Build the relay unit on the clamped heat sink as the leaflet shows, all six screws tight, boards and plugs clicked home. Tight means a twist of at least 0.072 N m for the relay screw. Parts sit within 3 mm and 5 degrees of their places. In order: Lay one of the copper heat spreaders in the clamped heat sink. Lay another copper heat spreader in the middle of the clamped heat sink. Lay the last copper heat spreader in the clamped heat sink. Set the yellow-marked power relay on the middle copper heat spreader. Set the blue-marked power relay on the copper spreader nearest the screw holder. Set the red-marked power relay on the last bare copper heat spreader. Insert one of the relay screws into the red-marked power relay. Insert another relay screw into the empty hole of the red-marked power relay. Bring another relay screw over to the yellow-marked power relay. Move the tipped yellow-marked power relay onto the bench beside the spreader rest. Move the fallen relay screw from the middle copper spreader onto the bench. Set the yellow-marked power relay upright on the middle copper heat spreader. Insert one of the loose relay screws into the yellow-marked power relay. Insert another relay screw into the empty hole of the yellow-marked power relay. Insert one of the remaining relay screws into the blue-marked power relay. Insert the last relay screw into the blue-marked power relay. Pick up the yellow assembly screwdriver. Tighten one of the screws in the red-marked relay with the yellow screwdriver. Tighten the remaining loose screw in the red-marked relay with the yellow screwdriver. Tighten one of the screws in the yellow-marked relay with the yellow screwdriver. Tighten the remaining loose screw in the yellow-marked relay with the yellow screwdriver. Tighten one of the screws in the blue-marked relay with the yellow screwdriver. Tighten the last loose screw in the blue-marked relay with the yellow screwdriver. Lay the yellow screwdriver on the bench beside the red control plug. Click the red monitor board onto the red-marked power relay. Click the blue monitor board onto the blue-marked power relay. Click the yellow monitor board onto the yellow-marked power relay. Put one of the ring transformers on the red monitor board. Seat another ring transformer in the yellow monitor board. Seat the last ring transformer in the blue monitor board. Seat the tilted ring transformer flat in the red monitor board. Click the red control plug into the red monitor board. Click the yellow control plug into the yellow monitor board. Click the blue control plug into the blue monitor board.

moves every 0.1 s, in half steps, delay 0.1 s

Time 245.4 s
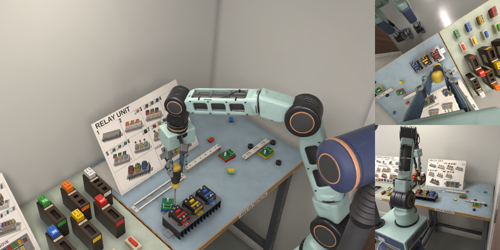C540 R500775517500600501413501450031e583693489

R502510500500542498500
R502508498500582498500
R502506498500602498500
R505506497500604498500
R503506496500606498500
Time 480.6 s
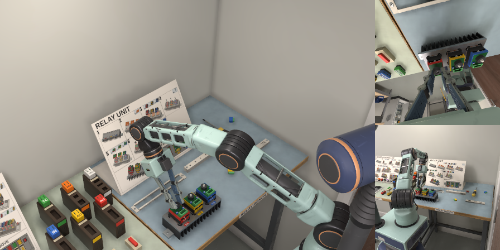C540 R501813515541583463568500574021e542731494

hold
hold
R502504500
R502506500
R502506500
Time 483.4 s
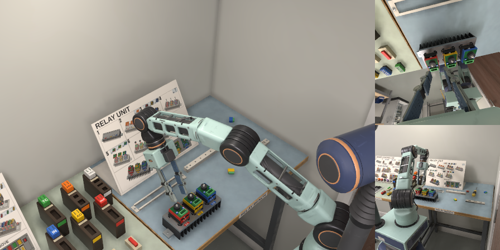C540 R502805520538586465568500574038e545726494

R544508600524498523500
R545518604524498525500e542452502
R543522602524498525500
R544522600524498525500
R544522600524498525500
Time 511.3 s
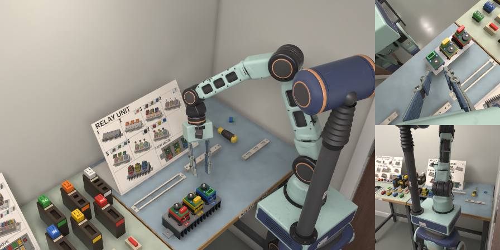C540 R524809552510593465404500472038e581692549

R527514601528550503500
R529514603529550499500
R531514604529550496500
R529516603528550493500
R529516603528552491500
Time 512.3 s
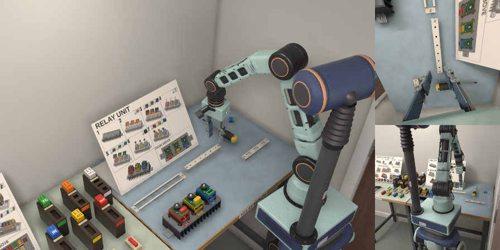C540 R540817608509599510422500563038e582692551

R529514601521550478500
R531514602517550477500
R530514599515550476500
R532516600513550474500
R530516599511548474500
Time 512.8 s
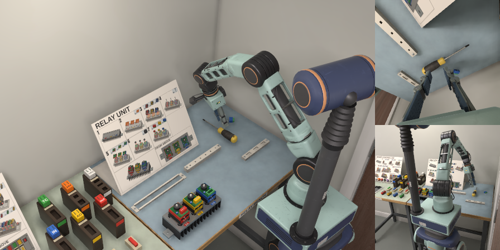C540 R548821636535592514461501592038e565707562

R528518595507546475500
R526522587505544476500
R520530563503532482500
R511536537502518490500
R505524515
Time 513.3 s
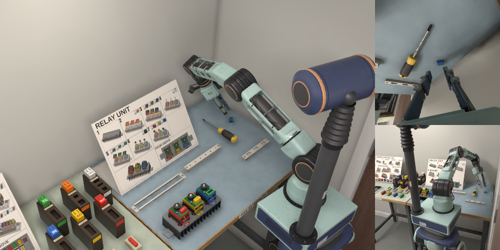C540 R555827657557583500499501600038e555738583

R501510504502502498500
R500500500
hold
hold
hold
R505514507500506502500
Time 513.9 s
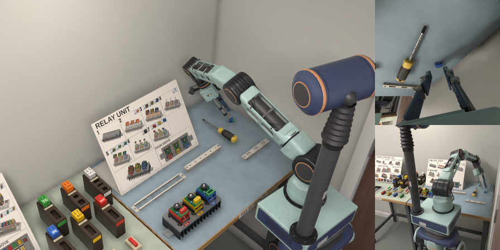C540 R555829658558582500501500600038e555744586

R511528514500510502500
R511538514498508500500
R505538507500506500500
R502532500
R504522501
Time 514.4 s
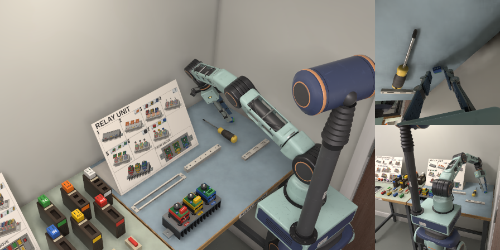C540 R557836661557582496507500600038e556752590

R502512500
hold
hold
R500506500500500500490
R500504500500500500490
R500504500500500500490
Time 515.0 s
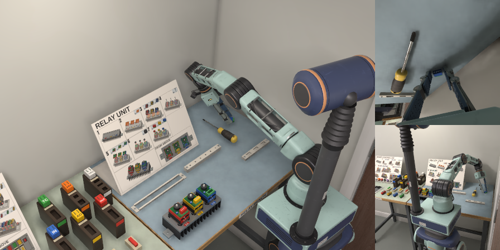C540 R557838661557582496507500600038e556753590

R500504502500500500485
hold
hold
R500504500
hold
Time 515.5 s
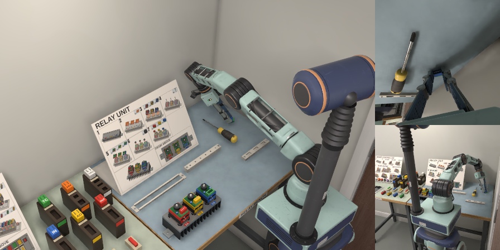C540 R557838661557582496507500600025e556753591

hold
R503480494500498502500
R507456487499496504500
R505436466500488508500
R500436445501478515500
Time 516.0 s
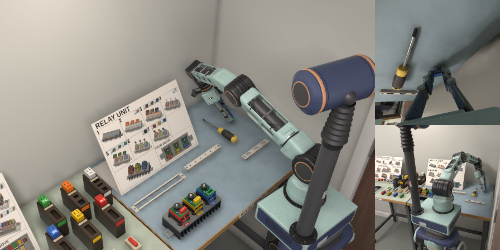C540 R558834660556583497506500600025e556747589

R490446427500466522500
R484460413495456527500e540360410
R478474402490448533500e559376416
R472482395487444536500
R471486397483444533500
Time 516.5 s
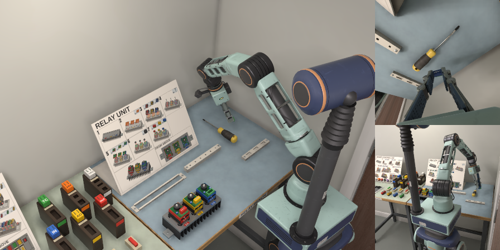C540 R555822639534593511470500596025e565709566

R470486394477442532500
R471486397474442530500
R471484397470440529500
R470484394466440526500
R472486395465442522500
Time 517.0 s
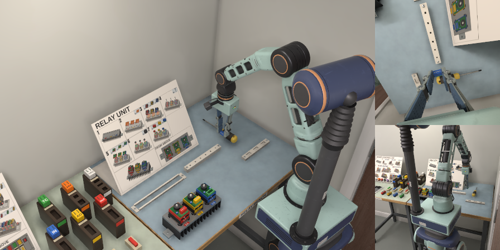C540 R547817611501600502424499566025e587692555

R470486392462440519500
R472484393460440515500
R472484393457440510500
R472484395458442506500
R472484395457442500500
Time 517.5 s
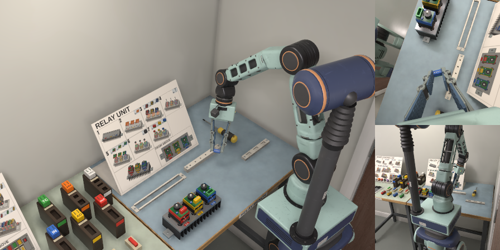C540 R540813582495594467401500515025e591692557

R472484393458440496500e444536536
R474484393459440492500e433544532
R475484395461442488500e425550528
R475484397462442485500
R476488402467444481500
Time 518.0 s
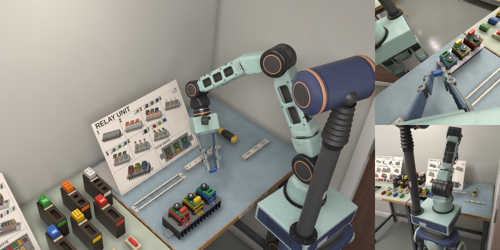C540 R533808553527575440408500460025e576701565

R481500419473456483500
R488514447484472489500
R495516473491486494500
hold
R500502498500500500500
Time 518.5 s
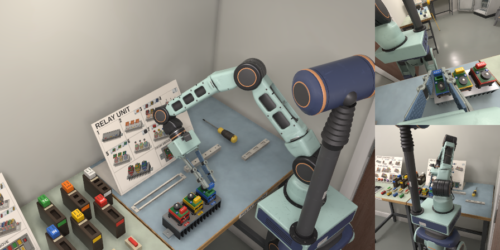C540 R529809535557557442429500430025e558716567

R500500500
hold
hold
R500502502
R500508502
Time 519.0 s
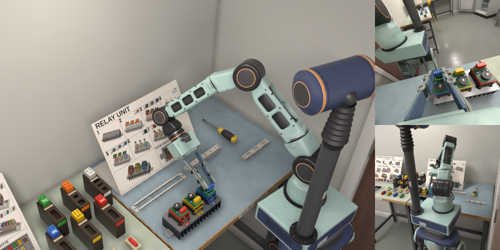C540 R529809535557557442429500430025e558716567

R500514502
R500518500
R502520498
R505520497
R505524495
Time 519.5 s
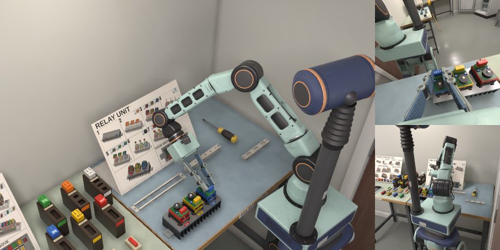C540 R529812535557557441429500430025e556718568

hold
R505514495
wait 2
R502508498
R500502500500500500500
R500500500
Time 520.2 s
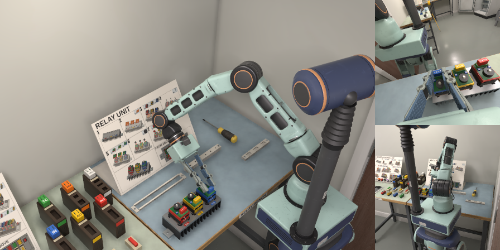C540 R529813535558557441429500430025e556719568

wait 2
R502506498
R503512496
R505518497
R505522495
hold
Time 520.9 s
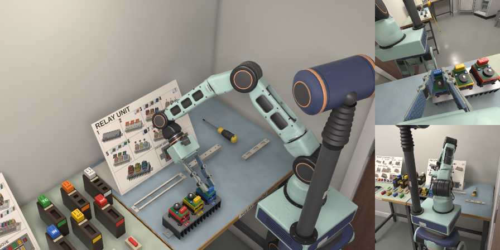C540 R529813535558556441429500430025e556719568

R505522495
hold
hold
R503512496
R500502500
R500500500
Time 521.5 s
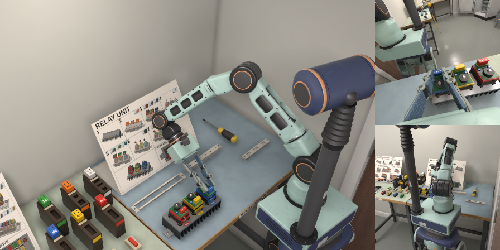C540 R529813535558555440429499430025e555720569

hold
hold
R500500500502500500513
hold
hold
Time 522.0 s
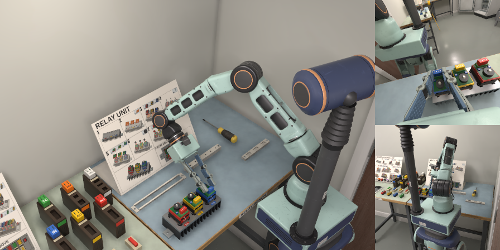C540 R529813535558557441429500430032e556719568

hold
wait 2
R500494500
R500480500
R500470500
R500470500e506486489
